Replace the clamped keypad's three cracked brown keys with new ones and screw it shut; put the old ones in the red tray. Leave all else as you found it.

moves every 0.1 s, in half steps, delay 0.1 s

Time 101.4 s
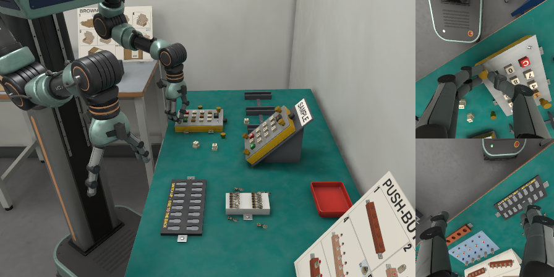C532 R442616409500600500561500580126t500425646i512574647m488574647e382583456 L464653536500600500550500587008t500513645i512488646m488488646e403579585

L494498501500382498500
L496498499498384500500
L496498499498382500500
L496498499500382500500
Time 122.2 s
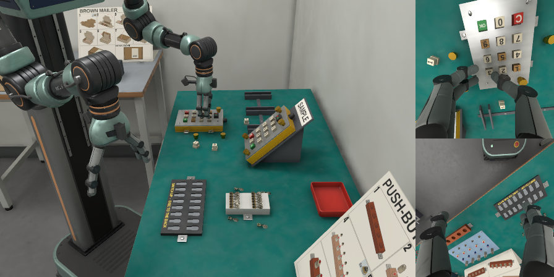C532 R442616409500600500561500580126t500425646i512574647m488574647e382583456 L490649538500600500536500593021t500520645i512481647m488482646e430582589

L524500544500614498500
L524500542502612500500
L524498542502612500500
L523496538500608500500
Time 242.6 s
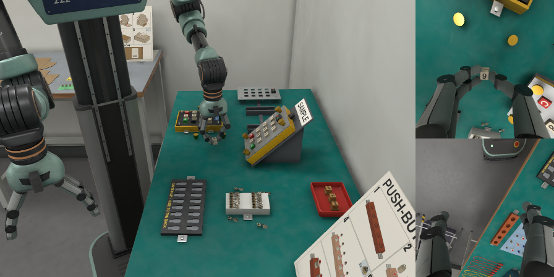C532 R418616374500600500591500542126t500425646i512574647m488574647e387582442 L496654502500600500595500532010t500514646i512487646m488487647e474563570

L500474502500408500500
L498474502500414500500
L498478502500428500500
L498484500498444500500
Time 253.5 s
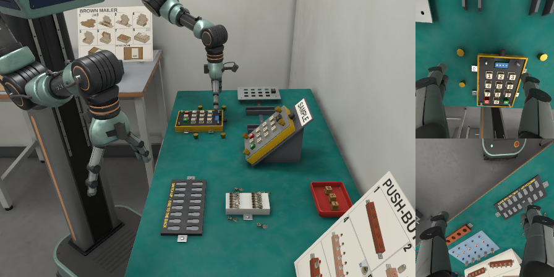C532 R442616409500600500561500579126t500425646i512574647m488574647e382583456 L501645559500600499495499400126t500575645i512426647m488426646e445565612

L577496571
L577496569
L577498569
L577498571
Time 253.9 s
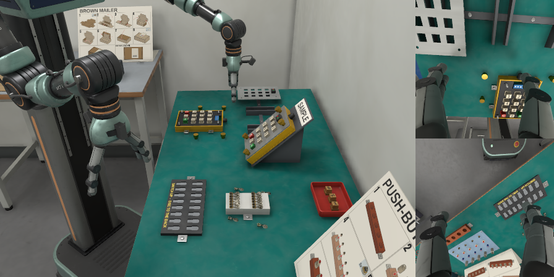C532 R442616409500600500561500579126t500425646i512574647m488574647e382583456 L518645574500600499496499400126t500575645i512426647m488426646e457555616

L577496571502502500500
L577496569
L569498562
L562498556
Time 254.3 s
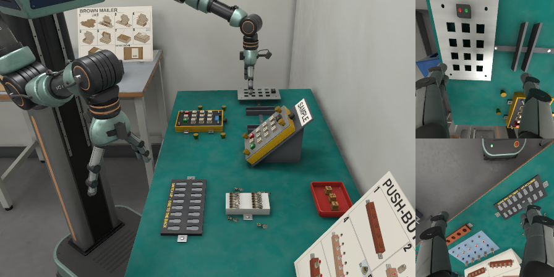C532 R442616409500600500561500579126t500425646i512574647m488574647e382583456 L535645589499600499495499400126t500575645i512426647m488426646e465554613

L546502541
L528506526
L514516515
L501522504
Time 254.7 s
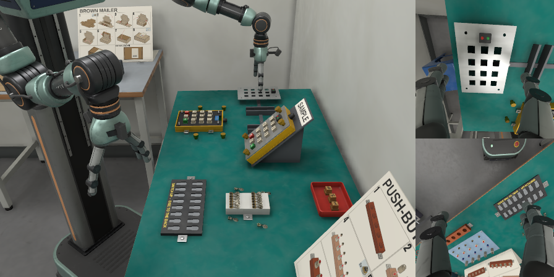C532 R442616409500600500561500579126t500425646i512574647m488574647e382583456 L545646597499600500495499400126t500575645i512426647m488426646e472556605

L496514499
hold
L498498500
hold
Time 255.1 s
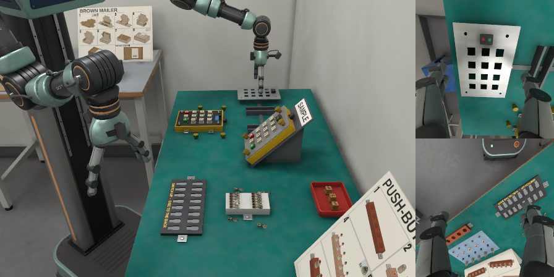C532 R442616409500600500561500579126t500425646i512574647m488574647e382583456 L545649598500600500495500400126t500575645i512426647m488426646e472558603

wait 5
L498496500
L498494500
hold
hold
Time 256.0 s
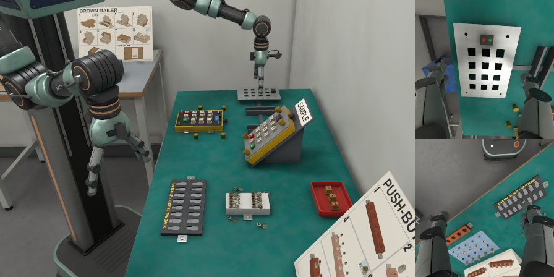C532 R442616409500600500561500579126t500425646i512574647m488574647e382583456 L545649598500600500495500400126t500575645i512426647m488426646e472558603

L498514498
L498528498
L498532498
L498528498
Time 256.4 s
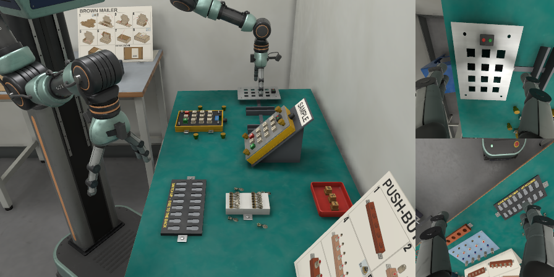C532 R442616409500600500561500579126t500425646i512574647m488574647e382583456 L545652598500600500495500400126t500575645i512426647m488426646e473560600

L498522500
L498516500
L498508500
L496504499
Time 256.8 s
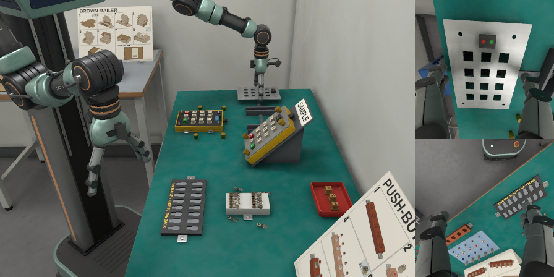C532 R442616409500600500561500579126t500425646i512574647m488574647e382583456 L545658598500600500495500400126t500575645i512426647m488426646e475562595

hold
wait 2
Lt500494500i500505500m500506500
hold
Li500505500m500505500
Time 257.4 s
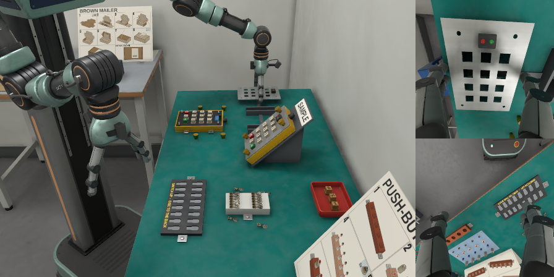C532 R442616409500600500561500579126t500425646i512574647m488574647e382583456 L545659598500600500495500400123t500571645i512430647m488430647e475562594

Li500504500m500505500
Lt500501500i500505500m500501500
Lt500496502i500502501m500503501
Lt500489504i500506502m500507502
Lt500481504i500510503m500513503
